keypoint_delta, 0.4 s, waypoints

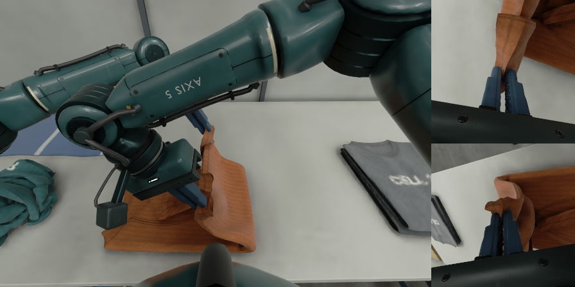R -32 303 182, 50 87 -1, -87 50 0, 4. L -28 302 396, 48 88 0, -88 48 2, 7. Base. Head 0 42. Camera 1335, 0 67 74, 100 0 0

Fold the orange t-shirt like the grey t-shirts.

R520500500496502500504498500 L520500500504498500496502500 B500518499 E500504
